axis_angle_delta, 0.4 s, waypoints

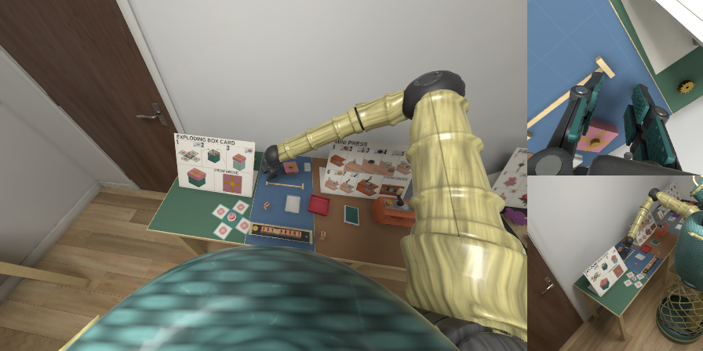R 724 -16 90, 33 9 -94, 80 50 33, 38. Base. Camera 126 0 826, 62 1 -78, 2 -100 0

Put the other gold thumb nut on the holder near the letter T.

position: 10.2 0.3 -2.3; rotation: -0.33 0.61 0.72 26.5; gripper: 4.0
base: 0.0 0.0 0.0
